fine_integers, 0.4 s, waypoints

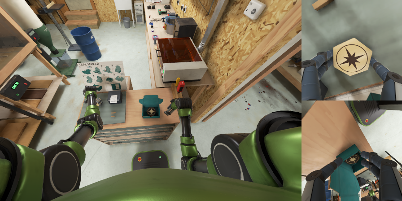R 459 -179 1006, 3 42 -91, -84 51 21, 43, tips 0 -31 145, 12 30 146, -12 30 146. L 655 479 909, -1 -1 -100, 48 87 -2, 82, tips 0 50 145, 12 -49 147, -12 -49 146. Base. Camera 103 -5 1761, 52 -5 -85, -9 -100 0
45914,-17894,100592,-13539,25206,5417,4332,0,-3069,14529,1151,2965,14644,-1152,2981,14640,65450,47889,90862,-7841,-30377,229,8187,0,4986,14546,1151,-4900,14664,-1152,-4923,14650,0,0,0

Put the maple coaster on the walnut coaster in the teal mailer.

45899,-17905,100595,-13536,25200,5429,4392,0,-3087,14524,1152,3002,14650,-1151,3018,14647,65431,47942,93974,-7841,-30373,250,6707,0,3815,14547,1151,-3881,14663,-1151,-3990,14653,-3,2,0
